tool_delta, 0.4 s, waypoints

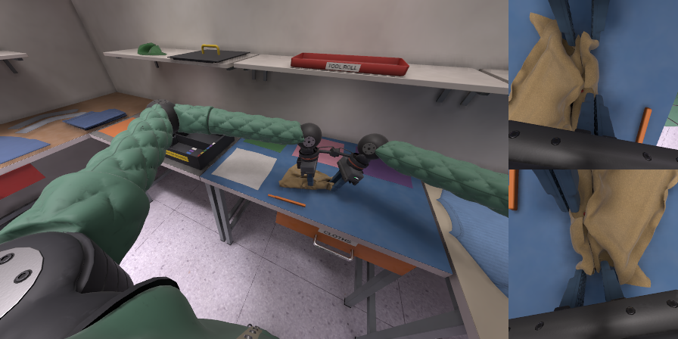R 326 513 489, -34 94 4, 11 0 99, 24. L 229 495 491, 23 97 -9, -38 0 -93, 2. Base. Camera 1294, 0 66 76, 100 0 0

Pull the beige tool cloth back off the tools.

R493500497 L500500501500500500498 B500500500
